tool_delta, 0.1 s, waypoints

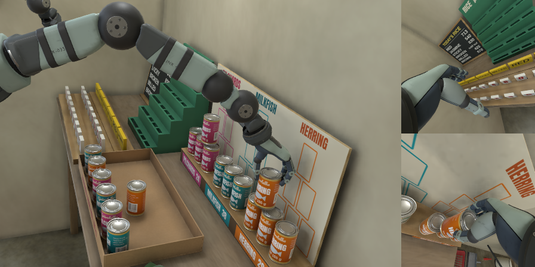R 215 450 765, 0 100 0, 100 0 5, 45, tips 13 10 104, 18 67 105, 3 69 105, -10 64 102. L -436 362 1344, 0 100 0, -61 0 -79, 81, tips 13 10 103, 18 -89 104, 3 -89 105, -11 -90 102. Base. Camera 669, 5 42 91, 99 -11 0

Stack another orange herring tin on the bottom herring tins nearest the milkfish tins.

R503506510499500500485t501524495i499487498m501492499r500496499 L500500500500500500500 B500500500
